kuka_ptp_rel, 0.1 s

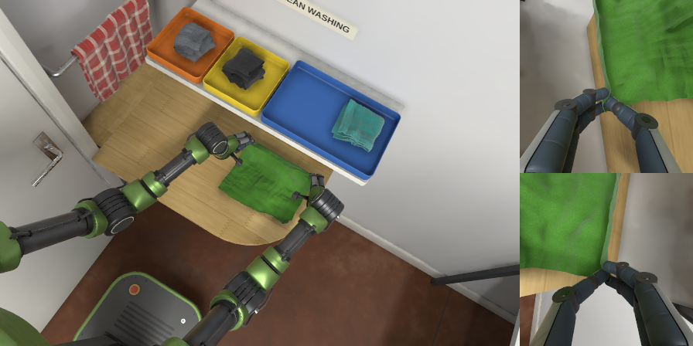R joints 14 35 68 10 -89 -37, 787 -304 118, 76 34 -55, 50 23 83, 0, tips 0 -5 145, 12 4 147, -12 3 147. L joints -19 37 63 2 -84 -6, 786 -39 119, 75 -36 -55, -50 23 -84, 0, tips 0 4 146, 12 -5 147, -12 -5 148. Torso joints 608. Base. Camera 246 -245 1284, 37 9 -93, 50 -86 11

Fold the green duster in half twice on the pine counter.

R: PTP_REL {A1 -0.03, A2 -0.73, A3 0.81, A4 -0.18, A5 -0.42, A6 0.05}
L: PTP_REL {A1 -0.21, A2 -0.60, A3 0.67, A4 -0.07, A5 -0.48, A6 0.22}
